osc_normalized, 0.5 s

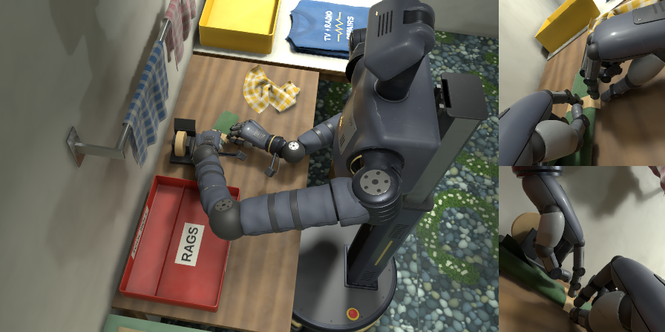R 432 -177 801, 69 -28 -67, 62 -25 74, 0, tips 15 40 125, 16 55 126, 6 43 74, -10 40 66, -21 39 60. L 481 -125 792, 2 -19 -98, -10 98 -19, 0, tips 32 -78 94, 28 -109 122, 5 -40 64, -10 -38 59, -22 -37 55. Base. Camera 316 765 2099, 3 -54 -84, -99 -10 3

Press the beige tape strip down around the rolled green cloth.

[0.003, 0.002, 0.000, 0.000, 0.000, 0.000, 1.00, 0.000, 0.041, -0.013, 0.006, -0.036, -0.012, -0.001, 0.000, -0.021, -0.002, 0.001, -0.018, -0.004, 0.001, -0.008, 0.000, 0.001, 0.004, 0.000, 0.000, 0.000, 1.00, 0.000, 0.000, 0.000, 0.005, -0.011, -0.001, 0.000, 0.000, 0.000, 0.000, 0.000, 0.000, 0.000, 0.000, 0.000, 0.000, 0.000, 0.000]
